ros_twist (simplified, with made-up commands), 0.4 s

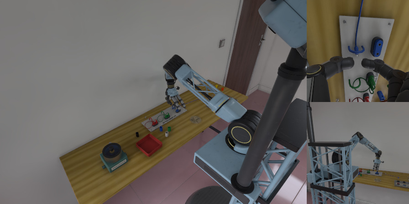R 785 -195 57, -18 6 -98, -98 0 18, 15, tips 0 -20 158, 30 124 157, 0 18 160, -30 125 157. Base. Camera -171 717 1051, 65 -48 -59, -62 -79 -5

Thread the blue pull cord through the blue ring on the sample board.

twist: {linear: {x: -0.003, y: 0.000, z: -0.024}, angular: {x: -0.06, y: 0.03, z: 0.01}}
gripper: {position: 0.014}
thumb: {thumb_x: 0.000, thumb_y: 0.000, thumb_z: 0.000}
index: {index_x: 0.000, index_y: 0.000, index_z: 0.000}
middle: {middle_x: 0.000, middle_y: 0.000, middle_z: 0.000}
ring: {ring_x: 0.000, ring_y: 0.000, ring_z: 0.000}
cmd_vel: {linear: {x: 0.000, y: 0.000}, angular: {z: 0.000}}
